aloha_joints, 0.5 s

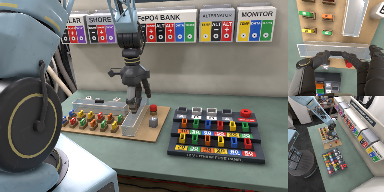R joints -25 38 6 111 -6 32 4, 595 297 77, -1 -1 -100, 86 51 -1, 34, tips 0 -30 175, 30 106 171, 0 27 177, -30 106 171. Torso joints 495. Camera -12 -388 527, 63 66 -41, 70 -71 -6
[-0.430, 0.657, 0.096, 1.941, -0.112, 0.558, 0.065, 0.22, 0.000, -0.030, 0.175, 0.030, 0.106, 0.171, 0.000, 0.027, 0.177, -0.030, 0.106, 0.171, 0.495]

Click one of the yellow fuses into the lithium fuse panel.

[-0.401, 0.660, 0.109, 1.943, -0.134, 0.549, 0.004, 0.20, 0.000, -0.031, 0.175, 0.030, 0.099, 0.175, 0.000, 0.029, 0.177, -0.030, 0.099, 0.175, 0.495]
